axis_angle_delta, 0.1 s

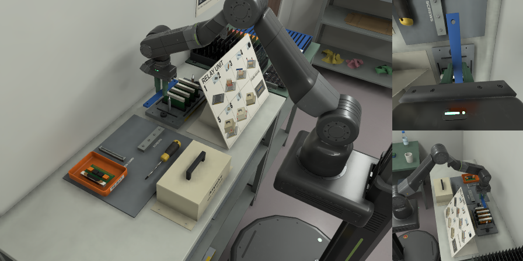R 698 1 134, -1 0 -100, 100 -1 -1, 21. Base. Camera 74 901 934, 34 -66 -68, -87 -50 5

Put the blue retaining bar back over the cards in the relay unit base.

position: -0.8 -5.3 0.0; rotation: -0.98 -0.18 0.01 0.3; gripper: 0.0
base: 0.0 0.0 0.0
